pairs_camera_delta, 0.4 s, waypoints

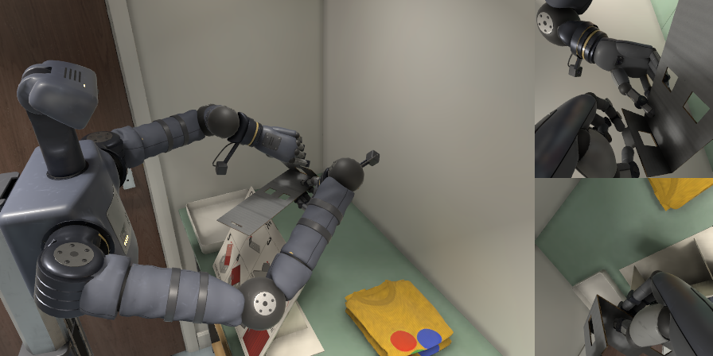R 96 20 1158, -54 -28 79, 26 84 48, 0, tips 15 41 123, 21 52 126, 4 50 124, -12 47 121, -27 49 110. L 76 -45 1157, 50 20 84, -79 -28 54, 13, tips 18 -27 108, 19 -64 109, 6 -45 63, -10 -42 56, -22 -42 51. Camera 993, -6 -85 -52

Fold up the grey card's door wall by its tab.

R: position x=+0 y=-1 z=+0 rotation rx=+0.2 ry=-0.1 rz=-0.2 thumb thumb_x=+2 thumb_y=+33 thumb_z=-18 index index_x=-3 index_y=-27 index_z=-15 middle middle_x=+1 middle_y=-5 middle_z=-2 ring ring_x=+1 ring_y=-6 ring_z=-3 little little_x=+0 little_y=+0 little_z=+0 | L: position x=-5 y=+17 z=+2 rotation rx=-11.3 ry=-4.1 rz=+8.0 grip=-13 thumb thumb_x=+1 thumb_y=-22 thumb_z=-12 index index_x=+3 index_y=+22 index_z=-14 middle middle_x=+0 middle_y=+1 middle_z=+1 ring ring_x=+0 ring_y=+0 ring_z=+0 little little_x=+1 little_y=+0 little_z=+0
